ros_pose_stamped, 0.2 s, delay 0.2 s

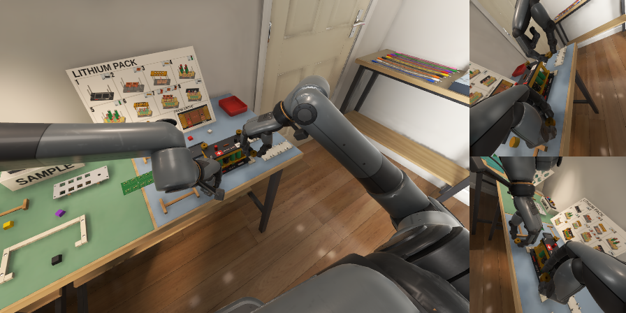R 467 -242 103, 2 2 -100, 64 77 2, 13, tips 17 31 123, 25 64 124, 6 59 125, -13 42 57. L 442 -97 35, 1 1 -100, -75 66 0, 14, tips 16 -31 123, 25 -62 124, 6 -60 124, -14 -43 56. Base. Camera 124 -32 504, 63 -27 -73, -39 -92 0
right_pose: {position: {x: 0.4674, y: -0.2424, z: 0.1029}, orientation: {x: 0.341, y: 0.940, z: 0.011, w: 0.005}}
right_gripper: {position: 0.0134}
right_thumb: {thumb_x: 0.0175, thumb_y: 0.0312, thumb_z: 0.1231}
right_index: {index_x: 0.0250, index_y: 0.0635, index_z: 0.1245}
right_middle: {middle_x: 0.0056, middle_y: 0.0588, middle_z: 0.1247}
right_ring: {ring_x: -0.0135, ring_y: 0.0421, ring_z: 0.0570}
left_pose: {position: {x: 0.4421, y: -0.0965, z: 0.0347}, orientation: {x: -0.412, y: 0.911, z: 0.001, w: 0.006}}
left_gripper: {position: 0.0138}
left_thumb: {thumb_x: 0.0162, thumb_y: -0.0308, thumb_z: 0.1230}
left_index: {index_x: 0.0249, index_y: -0.0621, index_z: 0.1245}
left_middle: {middle_x: 0.0056, middle_y: -0.0600, middle_z: 0.1245}
left_ring: {ring_x: -0.0136, ring_y: -0.0430, ring_z: 0.0564}
base: {forward: 0.0000, left: 0.0000, turn_left: 0.000}

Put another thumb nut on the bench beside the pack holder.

right_pose: {position: {x: 0.4649, y: -0.2421, z: 0.0352}, orientation: {x: 0.330, y: 0.944, z: 0.008, w: 0.004}}
right_gripper: {position: 0.0000}
right_thumb: {thumb_x: 0.0171, thumb_y: 0.0369, thumb_z: 0.1222}
right_index: {index_x: 0.0250, index_y: 0.0607, index_z: 0.1242}
right_middle: {middle_x: 0.0056, middle_y: 0.0553, middle_z: 0.1234}
right_ring: {ring_x: -0.0133, ring_y: 0.0413, ring_z: 0.0575}
left_pose: {position: {x: 0.4425, y: -0.0970, z: 0.0175}, orientation: {x: -0.412, y: 0.911, z: 0.000, w: 0.006}}
left_gripper: {position: 0.0000}
left_thumb: {thumb_x: 0.0170, thumb_y: -0.0361, thumb_z: 0.1222}
left_index: {index_x: 0.0249, index_y: -0.0594, index_z: 0.1240}
left_middle: {middle_x: 0.0056, middle_y: -0.0562, middle_z: 0.1234}
left_ring: {ring_x: -0.0135, ring_y: -0.0431, ring_z: 0.0564}
